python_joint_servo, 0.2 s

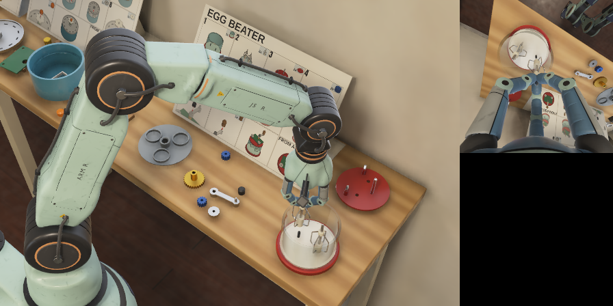R joints 40 13 100 7 60 -131, 350 -293 160, 0 0 -100, 5 100 0, 0, tips 0 -8 146, 7 4 146, -7 4 145. Torso joints 249. Base. Camera -312 -646 1170, 50 41 -76, 64 -77 0
arm.servo_j([0.705, 0.222, 1.749, 0.125, 1.051, -2.281])
arm.gripper.move(0.000)
arm.move_thumb(0.000, -0.008, 0.146)
arm.move_index(0.007, 0.004, 0.146)
arm.move_middle(-0.007, 0.004, 0.145)
torso.move(0.249)
base.move(0.000, 0.000, 0.000)

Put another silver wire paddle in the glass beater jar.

arm.servo_j([0.705, 0.221, 1.749, 0.124, 1.050, -2.280])
arm.gripper.move(0.005)
arm.move_thumb(0.000, 0.007, 0.137)
arm.move_index(-0.010, -0.007, 0.134)
arm.move_middle(0.010, -0.006, 0.133)
